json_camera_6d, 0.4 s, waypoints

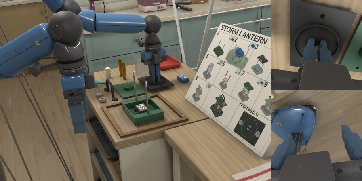R -135 66 817, 9 91 40, 10 39 -92, 94. L 79 -51 1365, 8 91 40, -94 21 -28, 11. Base. Camera 539, -8 -91 -40
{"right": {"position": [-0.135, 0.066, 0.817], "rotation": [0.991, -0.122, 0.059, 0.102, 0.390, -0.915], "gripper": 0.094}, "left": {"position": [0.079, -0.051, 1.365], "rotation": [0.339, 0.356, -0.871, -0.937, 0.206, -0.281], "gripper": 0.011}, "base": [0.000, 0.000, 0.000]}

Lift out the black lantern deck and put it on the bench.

{"right": {"position": [-0.135, 0.066, 0.817], "rotation": [0.991, -0.122, 0.059, 0.102, 0.390, -0.915], "gripper": 0.094}, "left": {"position": [0.080, -0.040, 1.369], "rotation": [0.339, 0.357, -0.871, -0.937, 0.205, -0.281], "gripper": 0.028}, "base": [0.000, 0.000, 0.000]}
